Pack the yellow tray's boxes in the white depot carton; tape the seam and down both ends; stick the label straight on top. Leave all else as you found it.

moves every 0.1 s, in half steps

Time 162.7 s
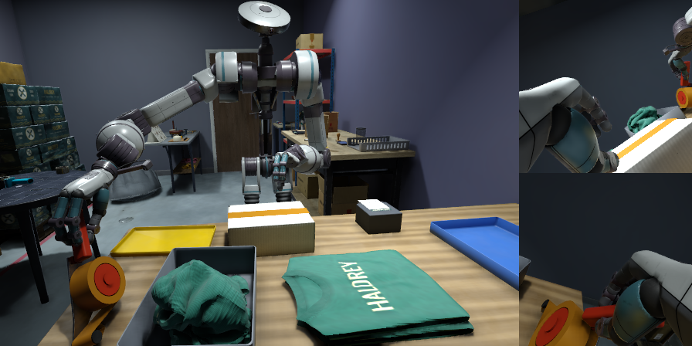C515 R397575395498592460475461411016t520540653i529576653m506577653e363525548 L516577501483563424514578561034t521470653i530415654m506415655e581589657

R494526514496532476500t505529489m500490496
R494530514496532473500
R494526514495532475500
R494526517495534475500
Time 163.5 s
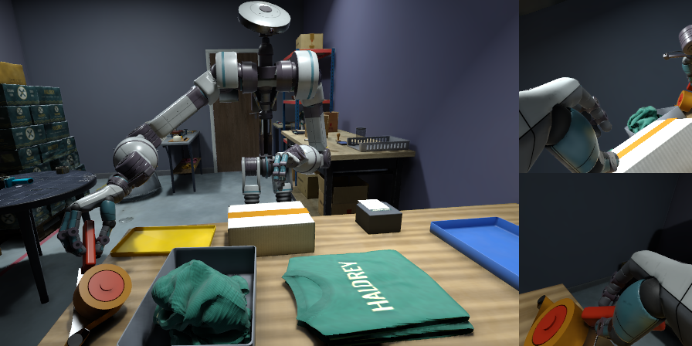C515 R396586401510585448428470438016t520540653i529576653m506577654e370542556 L516577501483563424514578562034t521470653i530415654m506415655e581589657

R507534521487532479500
R508536520486534477500
R511538520485534479500
R514540520483534480500
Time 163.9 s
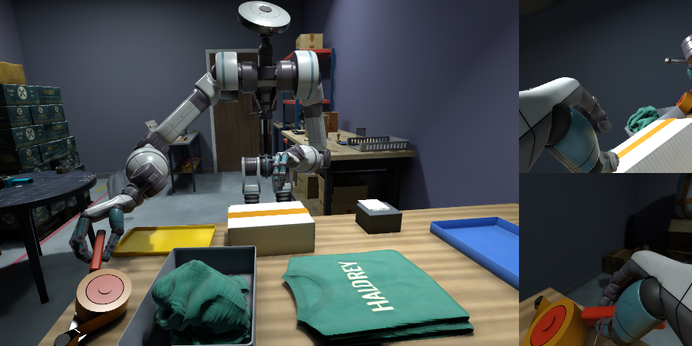C515 R397593405510577436412477459016t520540653i529576653m506577654e376552560 L516577501483563424514578562034t521470653i530415654m506415655e581589657

R517542517483532480500
R520544517482532481500e555554510
R521544516480532483500
R523546514480534483500
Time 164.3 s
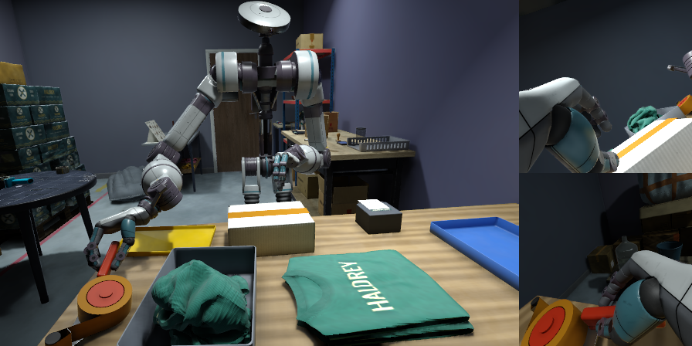C515 R401601408505566425403485481016t519540653i529576653m506578654e386563563 L516577501483563424514578562034t521470653i530415654m506415655e581589657

R525548511479534484500t507529489i500487496m501489495
R528550509477532486500
R527548507479530487500e575538493
R524540504482526490500e564528488
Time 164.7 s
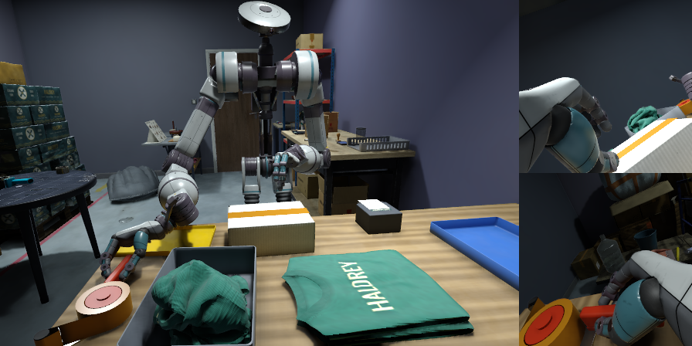C515 R405610410494553416400494504015t522542653i530578654m506578654e401573563 L516577501483563424514578561034t521470653i530415654m506415655e581589657

R517528503489520491500t502514496i499492498m500494498
Rt499500500i500499500m499500500
Rt497499500i500500499m500501500
Rt497499500
